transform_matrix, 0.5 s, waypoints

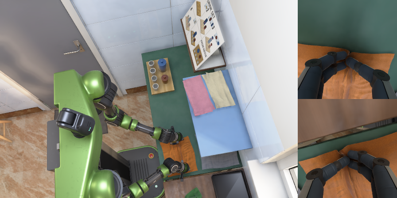R 394 -104 14, -2 0 -100, -99 17 2, 0, tips 0 -4 141, 12 9 144, -12 8 144. L 394 97 15, -2 0 -100, 100 6 -2, 0, tips 0 6 141, 12 -9 144, -12 -7 144. Base. Camera 366 -329 1825, -6 40 -91, 98 -16 -13
right matrix: -0.170 -0.985 -0.016 0.394 -0.985 0.170 0.003 -0.104 -0.001 0.016 -1.000 0.014; gripper: 0.000; thumb: 0.000 -0.004 0.141; index: 0.012 0.009 0.144; middle: -0.012 0.008 0.144
left matrix: -0.058 0.998 -0.016 0.394 0.998 0.058 0.004 0.097 0.005 -0.015 -1.000 0.015; gripper: 0.000; thumb: 0.000 0.006 0.141; index: 0.012 -0.009 0.144; middle: -0.012 -0.007 0.144
base: 0.000 0.000 0.000

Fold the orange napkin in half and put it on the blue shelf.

right matrix: -0.170 -0.985 -0.015 0.394 -0.985 0.170 0.003 -0.105 0.000 0.015 -1.000 0.015; thumb: 0.000 0.011 0.133; index: 0.012 -0.006 0.138; middle: -0.012 -0.005 0.138
left matrix: -0.050 0.999 -0.015 0.394 0.999 0.050 0.003 0.098 0.004 -0.015 -1.000 0.016; thumb: 0.000 -0.009 0.133; index: 0.012 0.005 0.138; middle: -0.012 0.005 0.138
